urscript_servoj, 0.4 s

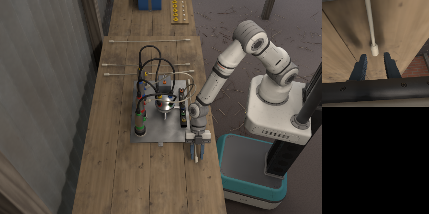R joints -43 38 118 80 32 43, 358 436 883, -17 55 -82, -96 -28 1, 32. Torso joints 531. Base. Camera 332 1122 2057, 18 -61 -77, -96 -28 0
servoj([-0.7518, 0.6688, 2.0682, 1.4023, 0.5498, 0.7509])
rq_move(181)
set_torso([0.531])
set_base([0.000, 0.000, 0.0000])

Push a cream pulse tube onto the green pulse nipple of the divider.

servoj([-0.7505, 0.7090, 2.0657, 1.4639, 0.5441, 0.6763])
